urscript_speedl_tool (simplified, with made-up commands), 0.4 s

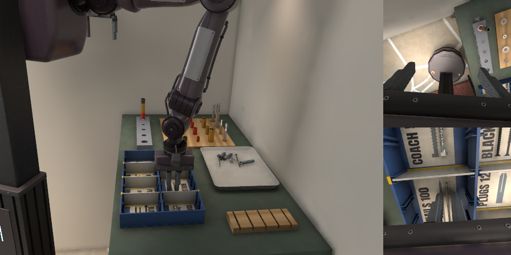R -24 545 847, -1 100 0, -99 -1 -16, 13. L -370 175 1408, 0 100 0, 97 0 -24, 110. Base. Camera 571, 2 37 93, 100 -6 0

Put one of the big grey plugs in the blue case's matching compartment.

right: speedl(in_tool([-0.044, -0.073, -0.134, -0.01, 0.01, 0.33]), a=5)
right: rq_move(207)
left: speedl(in_tool([-0.001, -0.001, 0.000, 0.00, 0.00, 0.00]), a=5)
left: rq_move(0)
set_base([0.000, 0.000, 0.000])
